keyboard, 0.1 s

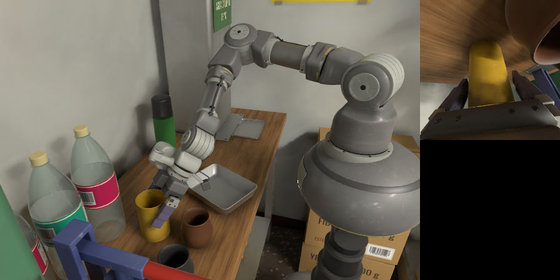R -176 559 621, -58 78 -24, 38 0 -93, 94. Camera 639, -2 49 87, 100 4 0

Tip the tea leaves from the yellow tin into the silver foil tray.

> a1 f1 s1
